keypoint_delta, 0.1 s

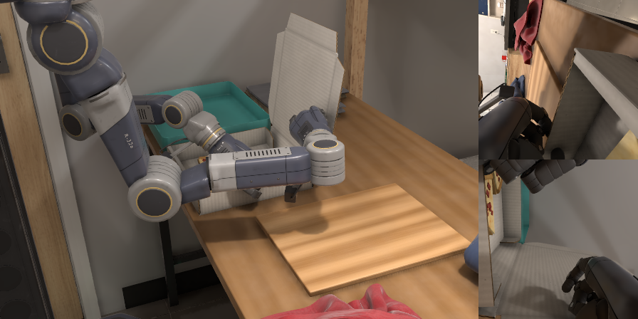R 153 504 1072, 50 44 75, -63 -40 66, 33, tips 15 13 109, 15 80 111, 7 43 74, -10 40 66, -21 39 59. L 15 595 1004, 60 77 22, -35 0 94, 0, tips 17 -40 105, 20 -54 106, 6 -45 63, -11 -42 56, -22 -42 51. Base. Camera 621, -2 46 89, 100 5 0

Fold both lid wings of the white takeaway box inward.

R499501499497495504502499497t500501500i500500500m500500500r500500499l500500500 L500502500499501501499501501t502493497i501506497m500500500r500500500l501501501 B500500500
